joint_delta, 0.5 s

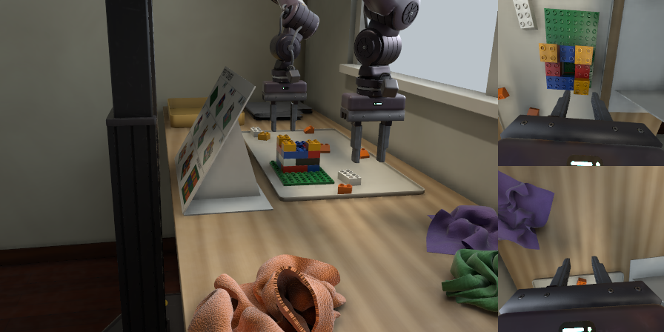R joints 59 73 -94 106 -60 -18 31, 355 -348 136, 0 0 -100, -100 3 0, 40. L joints 64 20 -110 107 -69 -32 82, 278 37 113, 0 0 -100, -100 6 0, 40. Torso joints 868. Base. Camera -33 -1217 394, 16 94 -29, 99 -17 1

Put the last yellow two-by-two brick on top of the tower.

R500501500499501501499500 L549697424586609502243505 B500500500
